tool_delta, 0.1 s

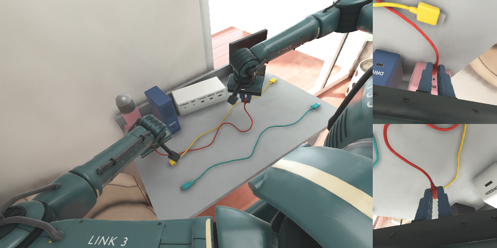R 143 488 545, 15 94 31, -91 0 42, 11. L -210 510 381, -30 87 39, -80 0 -60, 11. Base. Camera 561, -13 73 67, 98 18 0

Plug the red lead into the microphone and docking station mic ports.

R519542490493500484489 L500508504507500513489 B500500500
